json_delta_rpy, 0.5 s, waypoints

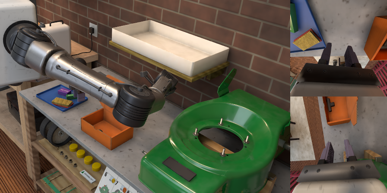R 462 -280 269, -13 49 -86, 96 26 0, 32. L 357 171 105, 0 0 -100, 0 -100 0, 40. Base. Camera -203 -1199 960, 51 71 -49, 83 -55 8

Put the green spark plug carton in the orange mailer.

{"right": {"position": {"x": 0.1, "y": 0.3, "z": -0.1}}, "left": {"position": {"x": 34.2, "y": 156.7, "z": -28.2}, "rotation": {"roll": -0.1, "pitch": 0.2, "yaw": -10.4}}, "base": {"forward": -0.1, "left": 0.0, "turn_left": 0.0}}
